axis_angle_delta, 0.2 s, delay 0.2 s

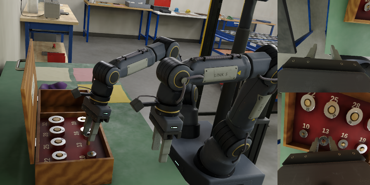R 567 104 102, 21 7 -98, 34 -94 0, 33. L 417 357 192, 1 0 -100, -1 -100 0, 46. Base. Camera 715 956 616, -32 -88 -37, -95 29 12

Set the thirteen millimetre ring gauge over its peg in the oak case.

right position: 0.0 0.1 -1.8; gripper: 2.5
left position: 0.0 0.0 0.0
base: 0.0 0.0 0.0
